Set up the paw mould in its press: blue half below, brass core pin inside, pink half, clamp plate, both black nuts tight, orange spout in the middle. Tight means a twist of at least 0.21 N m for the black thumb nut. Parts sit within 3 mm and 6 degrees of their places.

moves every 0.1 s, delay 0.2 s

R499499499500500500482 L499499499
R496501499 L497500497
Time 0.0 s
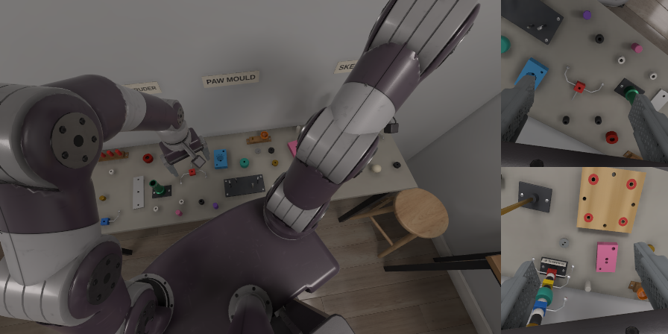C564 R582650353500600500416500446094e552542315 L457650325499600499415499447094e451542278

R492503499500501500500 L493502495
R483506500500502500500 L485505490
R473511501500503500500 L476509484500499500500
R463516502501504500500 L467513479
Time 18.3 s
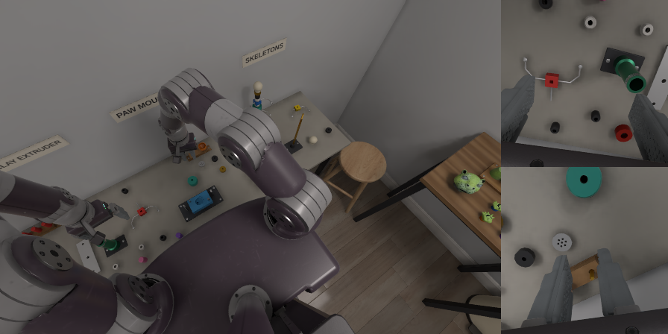C564 R439700360500600499405500470028e471588333 L392677285500600499419499441094e407553270

R498510518500486500500
R499512512500490500500
R500512505501495501500
R500508502
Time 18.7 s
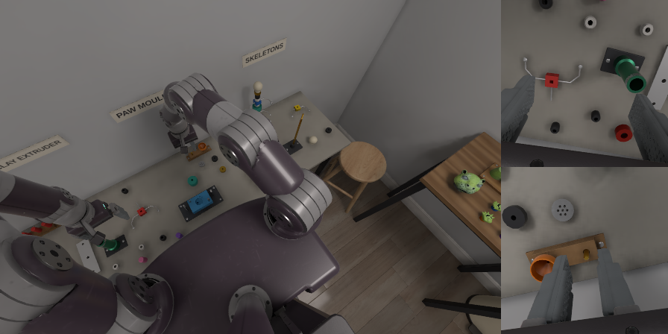C564 R437704368501600499414500448028e471596337 L392677285500600499419499441094e407553270

hold
R501500499
hold
hold
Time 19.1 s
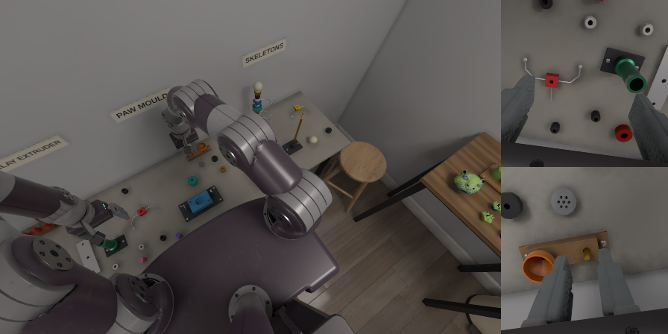C564 R437707369500600500416500446028e471598337 L392677285500600499419499441094e407553270

hold
R500502501
R499507503
R499515503
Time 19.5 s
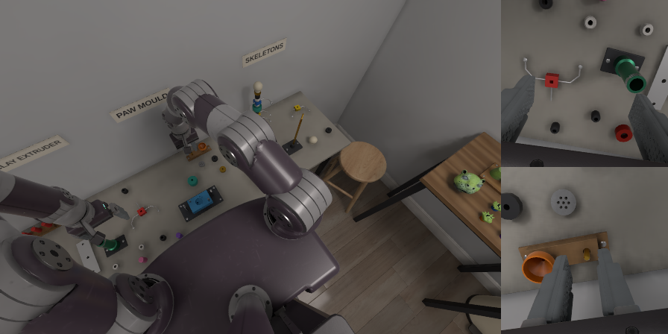C564 R437708369500600500416500446028e471598337 L392677285500600499419499441094e407553270

R499520503500500500500
R499517501
R500511500
hold
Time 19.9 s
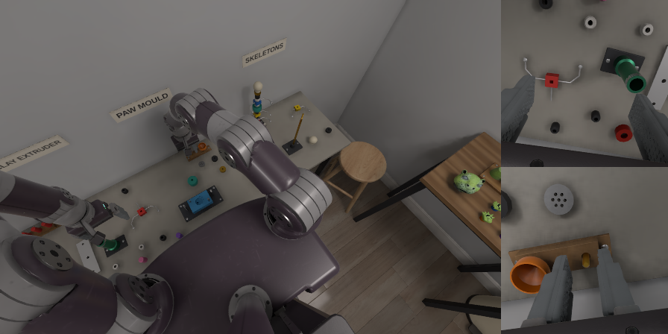C564 R436715371500600500416500446028e471607338 L392677285500600499419499441094e407553270

hold
R501499500
R501500500500500500472
hold
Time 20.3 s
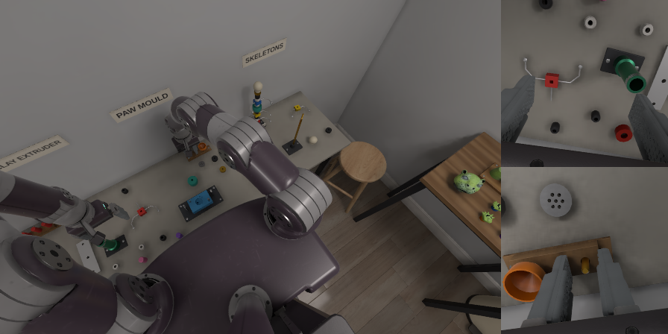C564 R436717371500600500416500446028e471608338 L392677285500600499419499441094e407553270

hold
hold
hold
hold
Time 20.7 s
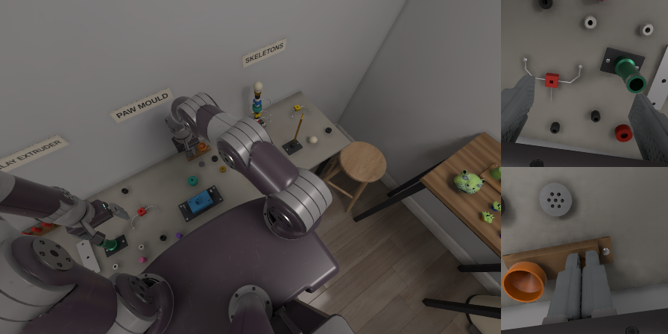C564 R436717371500600500416500446006e471608338 L392677285500600499419499441094e407553270

R501494499
R501488499
R501480499
R501472499
R503464493500499500500
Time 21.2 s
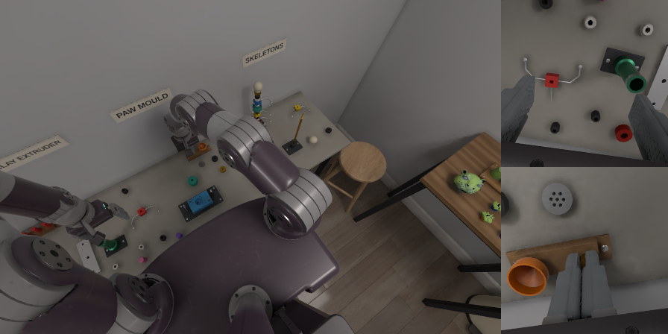C564 R436712371500600500416500446006e471604338 L392677285500600499419499441094e407553270

R505461485500497500500
R507470471499495499500
R510484457499494499500
R511493451499493499500
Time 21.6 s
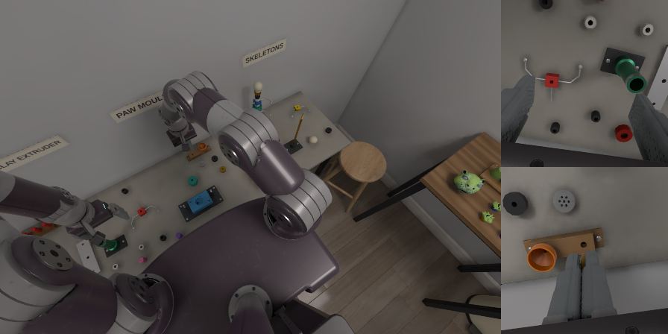C564 R437698364500600500418500443006e472587334 L392677285500600499419499441094e407553270

R512496450499492500500
R512497450499492500500
R512498450499492500500
R512498450499492500500
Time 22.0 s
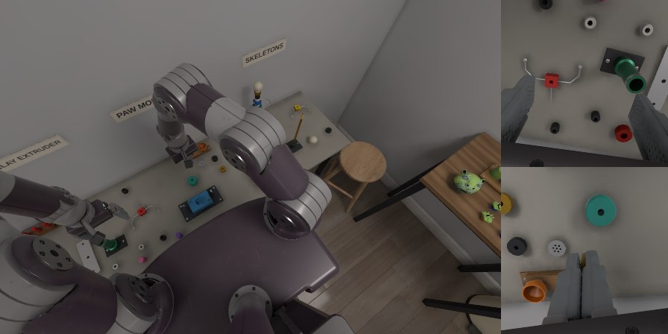C564 R442695343500600500425500434006e471577324 L392677285500600499419499441094e407553270

R512498450499492499500
R511503452499492499500
R510510457500493500500
R507519471500496500500
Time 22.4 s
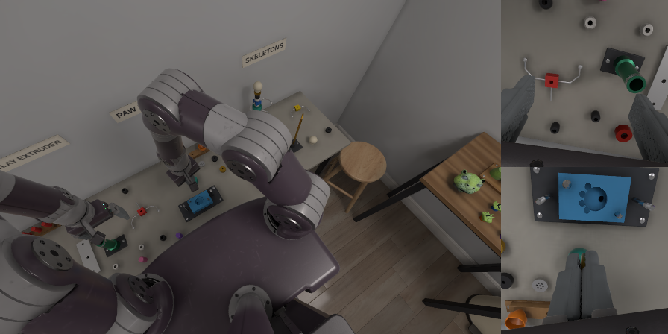C564 R447695322501600500433501426006e468572312 L392677285500600499419499441094e407553270

R504524485499498500500
R502520495
R502513499
hold
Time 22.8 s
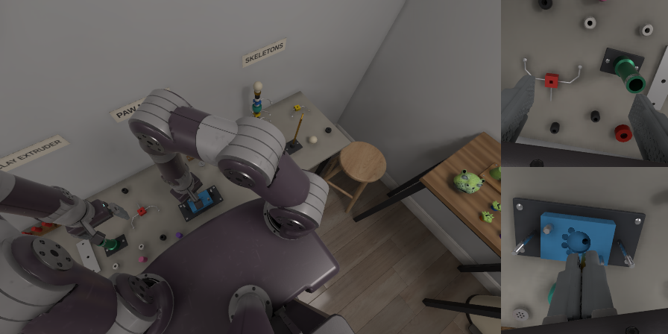C564 R449704314501600500436500423006e464579309 L392677285500600499419499441094e407553270

R502501499
hold
hold
R500503500
